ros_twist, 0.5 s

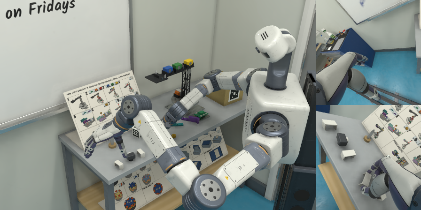R 523 -205 27, 0 0 -100, 98 -18 -1, 25, tips 15 19 124, 15 75 125, 6 44 74, -10 40 66, -21 39 60. L 599 309 332, 0 0 -100, -100 0 0, 96, tips 15 12 123, 21 -106 124, 4 -106 125, -13 -107 122, -28 -104 102. Base. Camera 287 1218 1039, 14 -86 -48, -99 -16 1

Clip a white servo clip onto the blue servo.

right_twist: {linear: {x: -0.002, y: -0.013, z: 0.039}, angular: {x: 0.00, y: 0.00, z: -0.01}}
right_gripper: {position: 0.007}
right_thumb: {thumb_x: 0.000, thumb_y: 0.021, thumb_z: -0.004}
right_index: {index_x: 0.002, index_y: -0.022, index_z: -0.004}
right_middle: {middle_x: 0.000, middle_y: 0.000, middle_z: -0.009}
right_ring: {ring_x: 0.000, ring_y: 0.000, ring_z: -0.010}
right_little: {little_x: 0.002, little_y: 0.001, little_z: -0.009}
left_twist: {linear: {x: 0.000, y: 0.000, z: 0.000}, angular: {x: 0.00, y: 0.00, z: 0.00}}
left_gripper: {position: 0.096}
left_thumb: {thumb_x: 0.000, thumb_y: 0.000, thumb_z: 0.000}
left_index: {index_x: 0.000, index_y: 0.000, index_z: 0.000}
left_middle: {middle_x: 0.000, middle_y: 0.000, middle_z: 0.000}
left_ring: {ring_x: 0.000, ring_y: 0.000, ring_z: 0.000}
left_little: {little_x: 0.000, little_y: 0.000, little_z: 0.000}
cmd_vel: {linear: {x: 0.000, y: 0.000}, angular: {z: 0.000}}
